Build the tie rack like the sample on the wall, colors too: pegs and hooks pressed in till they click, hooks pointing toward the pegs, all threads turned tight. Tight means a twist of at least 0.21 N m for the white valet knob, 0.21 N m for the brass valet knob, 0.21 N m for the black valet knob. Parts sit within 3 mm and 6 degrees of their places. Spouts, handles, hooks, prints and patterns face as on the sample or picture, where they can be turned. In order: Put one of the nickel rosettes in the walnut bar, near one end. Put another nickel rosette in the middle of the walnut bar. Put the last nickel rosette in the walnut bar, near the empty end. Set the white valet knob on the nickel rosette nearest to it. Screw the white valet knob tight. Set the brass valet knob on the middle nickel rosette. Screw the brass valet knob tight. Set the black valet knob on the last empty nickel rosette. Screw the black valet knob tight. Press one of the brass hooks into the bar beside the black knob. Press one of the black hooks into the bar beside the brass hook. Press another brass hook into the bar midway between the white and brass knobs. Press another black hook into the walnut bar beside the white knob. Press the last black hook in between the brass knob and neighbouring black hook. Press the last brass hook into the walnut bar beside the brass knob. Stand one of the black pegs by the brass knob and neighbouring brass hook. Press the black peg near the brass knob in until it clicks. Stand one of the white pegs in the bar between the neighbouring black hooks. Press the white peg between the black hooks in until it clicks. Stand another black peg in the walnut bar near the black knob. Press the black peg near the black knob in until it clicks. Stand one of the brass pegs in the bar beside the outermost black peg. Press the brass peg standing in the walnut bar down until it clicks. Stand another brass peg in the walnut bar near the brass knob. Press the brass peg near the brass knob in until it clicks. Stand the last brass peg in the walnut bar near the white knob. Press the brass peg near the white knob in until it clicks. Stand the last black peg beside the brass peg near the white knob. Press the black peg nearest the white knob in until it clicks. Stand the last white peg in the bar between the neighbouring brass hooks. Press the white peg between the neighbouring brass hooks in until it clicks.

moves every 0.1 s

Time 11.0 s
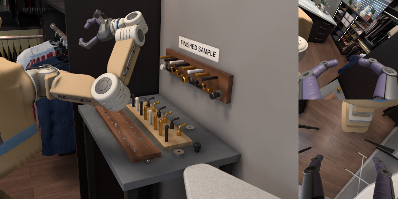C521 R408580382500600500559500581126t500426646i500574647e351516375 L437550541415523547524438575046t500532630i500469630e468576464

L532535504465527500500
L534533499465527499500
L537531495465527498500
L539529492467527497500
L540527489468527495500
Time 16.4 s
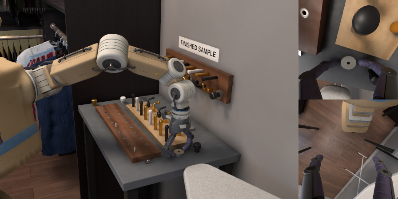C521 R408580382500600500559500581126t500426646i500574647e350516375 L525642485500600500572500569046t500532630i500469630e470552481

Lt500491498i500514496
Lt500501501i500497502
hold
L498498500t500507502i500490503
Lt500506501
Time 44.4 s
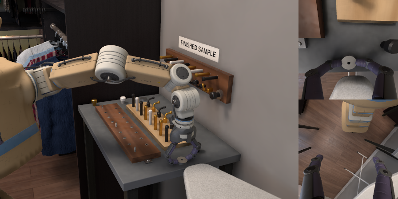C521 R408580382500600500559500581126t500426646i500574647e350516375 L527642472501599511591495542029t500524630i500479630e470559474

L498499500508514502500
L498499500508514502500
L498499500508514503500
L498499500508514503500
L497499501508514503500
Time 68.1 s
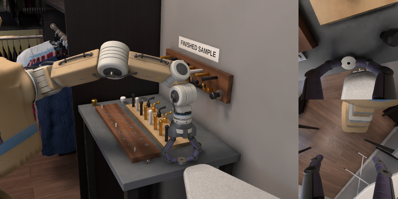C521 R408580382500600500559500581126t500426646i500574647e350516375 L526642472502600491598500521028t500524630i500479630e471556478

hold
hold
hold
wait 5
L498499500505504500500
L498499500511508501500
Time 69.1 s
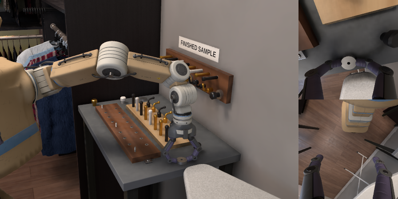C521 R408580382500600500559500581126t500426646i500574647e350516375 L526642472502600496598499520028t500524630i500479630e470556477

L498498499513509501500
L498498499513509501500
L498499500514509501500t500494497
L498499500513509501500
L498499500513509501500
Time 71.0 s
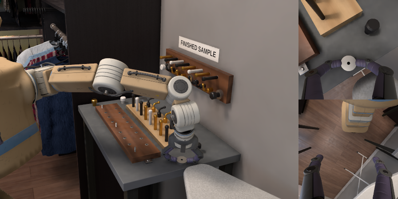C521 R408580382500600500559500581126t500426646i500574647e350516375 L527641473504591541599500489028t500523629i500479630e469567468

L497500500514504498500
L498500500513504498500
L498500500508503499500
hold
hold
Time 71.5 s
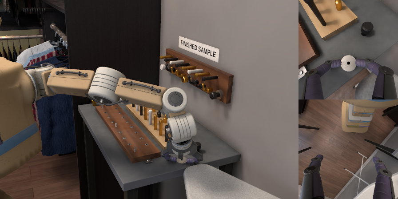C521 R408580382500600500559500581126t500426646i500574647e350516375 L527641473509582556599500483028t500523629i500479630e467572464

L498499501
hold
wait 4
L498499501494502502500
L498499501488503503500
L497498502485504503500
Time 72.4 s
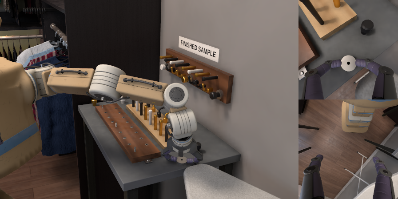C521 R408580382500600500559500581126t500426646i500574647e350516375 L527641473508587548598501481028t500523629i500479630e468569465

L497498501485504504500
L498498501485504504500
L498498501485504504500
L498498501485504503500
L498498501485504503500
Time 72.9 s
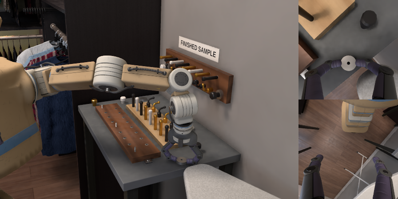C521 R408580382500600500559500581126t500426646i500574647e350516375 L527642472504598521596502473028t500523629i500479630e469564469

L497497501485504504500
L497498501485504504500
L498498501485504504500
L498499501486504503500
L498499501491503502500
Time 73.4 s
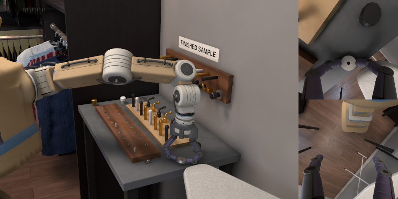C521 R408580382500600500559500581126t500426646i500574647e350516375 L526641472497600494594500465028t500523629i500479630e474562481

hold
L498500500
hold
L497500500
hold
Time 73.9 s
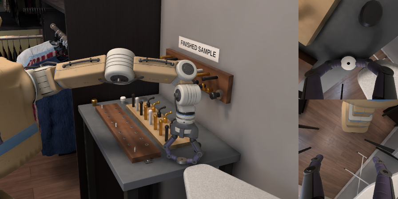C521 R408580382500600500559500581126t500426646i500574647e350516375 L526642472496600491593500464028t500523629i500479630e475562483

hold
hold
hold
L498499500500493500500
L498499500501486500500
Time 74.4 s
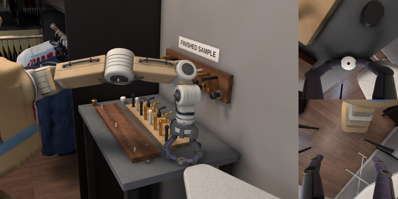C521 R408580382500600500559500581126t500426646i500574647e350516375 L526642472496600491595501468028t500523629i500479630e475562483

L497499500502483500500
L497498499502484500500
L498498499502484500500t500495499
L498499500502483500500
L497499500502484500500
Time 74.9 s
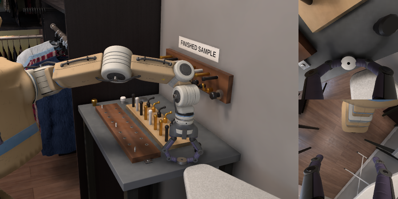C521 R408580382500600500559500581126t500426646i500574647e350516375 L526642471498600494600502499028t500524629i500479630e473560480

L497499500502484500500
L498499500502484500500
L498499500502484500500
L498499500502484500500
L498499500502484500500
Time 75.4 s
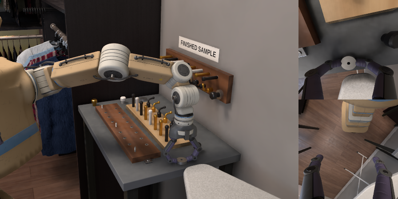C521 R408580382500600500559500581126t500426646i500574647e350516375 L526642471500600497596501529028t500524629i500479630e471558478

L498499500502483500500
L498499500502485500500
L498498500502491500500
hold
L498499500
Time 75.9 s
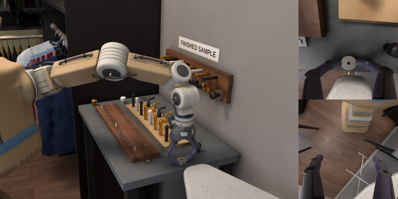C521 R408580382500600500559500581126t500426646i500574647e350516375 L526642472500600501587500549028t500524630i500479630e471557477

hold
hold
hold
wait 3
L498498500496506499500
L498498500493513497500
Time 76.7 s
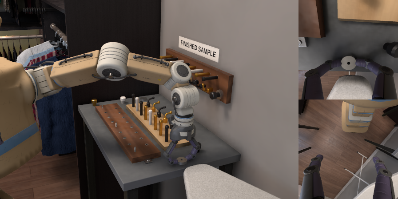C521 R408580382500600500559500581126t500426646i500574647e350516375 L526642472500600498589501545028t500524630i500479630e471557477

L498499501491515496500
L498499500491515497500
L498499500492515497500
L499499500492514497500
L498499500495509499500
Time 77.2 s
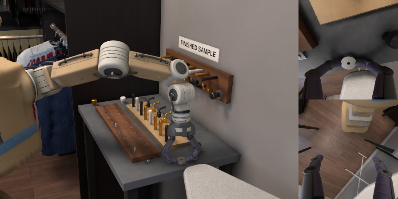C521 R408580382500600500559500581126t500426646i500574647e350516375 L526642471503598482598500519028t500523630i500479630e471556479

hold
hold
hold
hold
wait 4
L498499500502506500500
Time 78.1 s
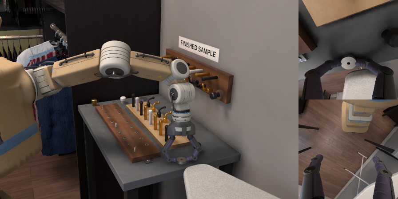C521 R408580382500600500559500581126t500426646i500574647e350516375 L526642471502598481599500514028t500523630i500479630e472556480

L498499500504513500500
L499499500504515500500
L499499500504516500500
L498499500504515500500
L498499500504514500500
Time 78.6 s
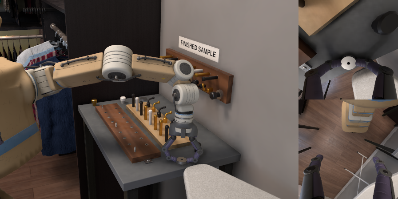C521 R408580382500600500559500581126t500426646i500574647e350516375 L526642472498599489599500486028t500523630i500479630e473560481

L498499500503509500500
hold
hold
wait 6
L497499500500505500500
L497499500500510500500
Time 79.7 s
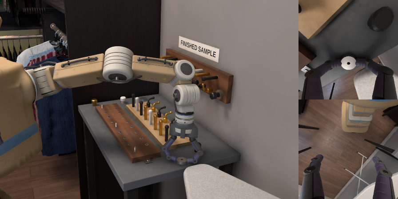C521 R408580382500600500559500581126t500426646i500574647e350516375 L526642471497600491598501478028t500523630i500479630e474561482

L498499500500512499500e502501505
L498499499500511499500
L497499499500506500500
L498499500500502500500
hold
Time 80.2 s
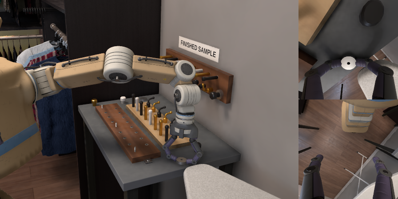C521 R408580382500600500559500581126t500426646i500574647e350516375 L526642471496600491593500464028t500523630i500479630e474561483

hold
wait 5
L498499500500492500500
L498499500500485500500
L497499500500482500500
L497499500500481500500
